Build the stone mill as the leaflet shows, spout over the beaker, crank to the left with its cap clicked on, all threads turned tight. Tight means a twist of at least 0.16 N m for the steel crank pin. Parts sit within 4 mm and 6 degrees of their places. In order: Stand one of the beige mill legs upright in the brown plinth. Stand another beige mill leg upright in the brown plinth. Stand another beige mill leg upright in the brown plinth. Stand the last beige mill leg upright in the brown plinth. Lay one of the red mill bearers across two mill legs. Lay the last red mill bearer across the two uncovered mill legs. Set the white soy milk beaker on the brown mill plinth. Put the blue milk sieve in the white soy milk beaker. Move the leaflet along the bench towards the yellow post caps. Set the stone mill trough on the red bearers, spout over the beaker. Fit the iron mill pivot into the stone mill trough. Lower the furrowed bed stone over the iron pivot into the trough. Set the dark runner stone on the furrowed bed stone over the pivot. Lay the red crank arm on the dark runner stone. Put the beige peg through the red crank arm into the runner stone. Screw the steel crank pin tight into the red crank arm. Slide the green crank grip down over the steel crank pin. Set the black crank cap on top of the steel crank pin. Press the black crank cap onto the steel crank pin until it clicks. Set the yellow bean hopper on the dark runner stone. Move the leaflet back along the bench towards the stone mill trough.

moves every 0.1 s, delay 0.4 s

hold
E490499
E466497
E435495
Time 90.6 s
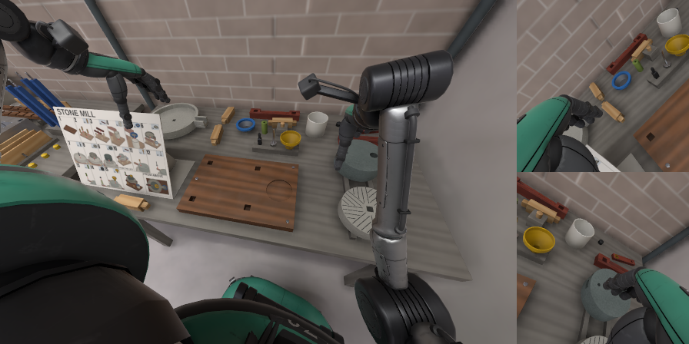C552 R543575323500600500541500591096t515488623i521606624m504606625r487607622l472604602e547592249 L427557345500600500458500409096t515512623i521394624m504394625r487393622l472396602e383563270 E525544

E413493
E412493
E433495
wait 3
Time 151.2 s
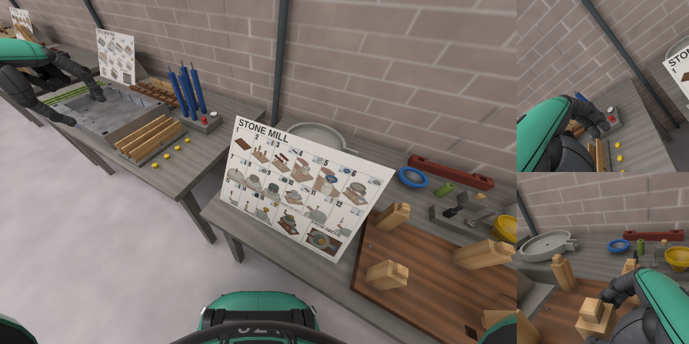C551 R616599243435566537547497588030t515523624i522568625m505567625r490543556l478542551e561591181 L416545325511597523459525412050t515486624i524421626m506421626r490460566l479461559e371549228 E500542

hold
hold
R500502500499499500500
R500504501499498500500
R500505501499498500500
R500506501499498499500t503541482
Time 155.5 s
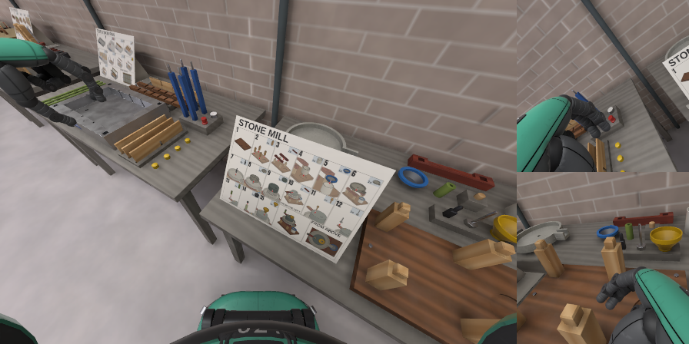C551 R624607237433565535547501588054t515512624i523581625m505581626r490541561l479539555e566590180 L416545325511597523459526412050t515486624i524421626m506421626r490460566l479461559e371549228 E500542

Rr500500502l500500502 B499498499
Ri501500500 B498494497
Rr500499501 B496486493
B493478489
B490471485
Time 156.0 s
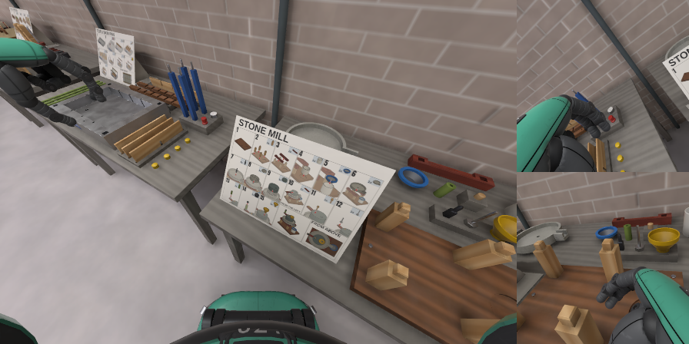C551 R625607236433565535547501588054t515512624i523581625m506581626r490541564l479539558e567590180 L416545325511597523459525412050t515486624i524421626m506421626r490460566l479461559e371549228 E500542

B488465481
B486459478
B484454476
B483451475
B483449473
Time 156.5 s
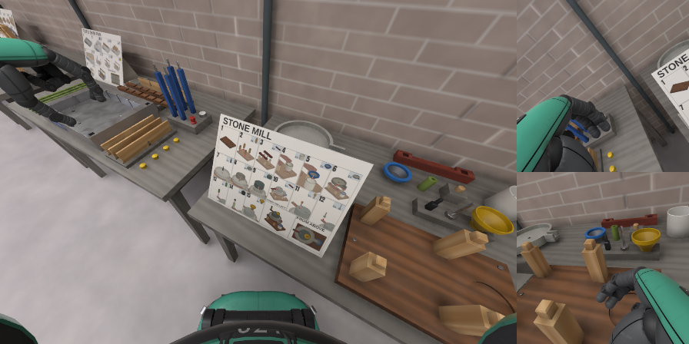C551 R625607236433566535547501588054t515512624i524581625m506581626r490540566l478539559e566590181 L416545325511597523459525412050t515486624i524421626m506421626r490460566l479461559e370549228 E500542

B482448473
B482448473
B482449473
B483451474
B484455476
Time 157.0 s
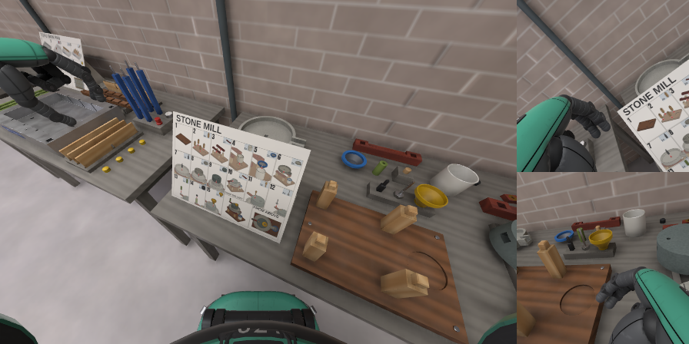C551 R624607236433565535547501588054t515512624i524581625m506581626r490540566l478539559e567590180 L416545325511597523459525412050t515486624i524421626m506421626r490460566l479461559e371549228 E500542

B486459479
B488464481
B490470484
B493478488
B495486492
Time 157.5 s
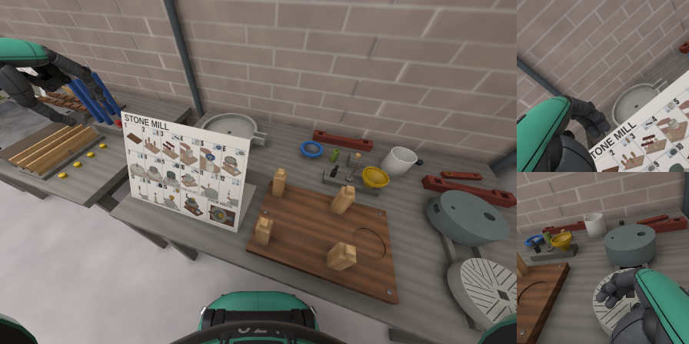C551 R624607236433565535547501588054t515512624i524581625m506581626r490540566l478539559e567590180 L416545325511597523459525412050t515486624i524421626m506421626r490460566l479461559e371549229 E500542

B498493497
hold
hold
hold
hold
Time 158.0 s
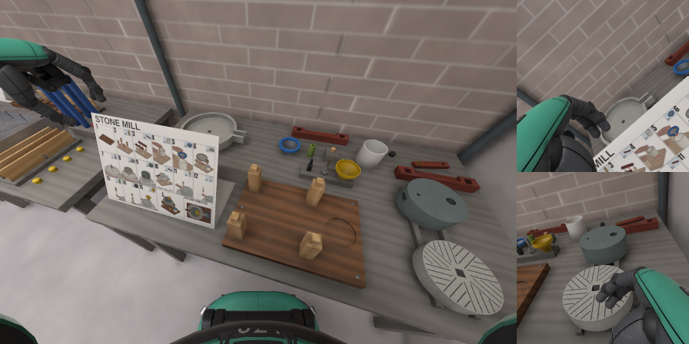C551 R624607236433565535547501588054t515512624i524581625m506581626r490540566l478539559e566590180 L416545325511597523459525412050t515486624i524421626m506421626r490460566l479461559e370549229 E500542

hold
R510494514498500494500
R519489530495499488500
R522487544494498484500
R519490550493498484500
